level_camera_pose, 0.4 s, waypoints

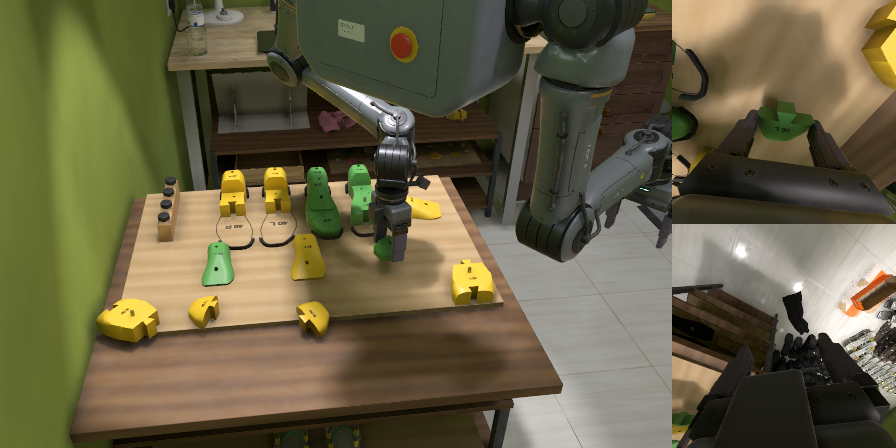R 602 730 1070, 0 100 0, 73 0 -68, 94. L 110 815 1142, 0 100 0, 42 0 -91, 70. Base. Camera 892, 0 55 83, 100 1 0
R650682518500600500573500432094 L528704535500600500542500409070 B500500500

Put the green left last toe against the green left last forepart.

R651682518500600500573500432094 L522701561500600500595500467060
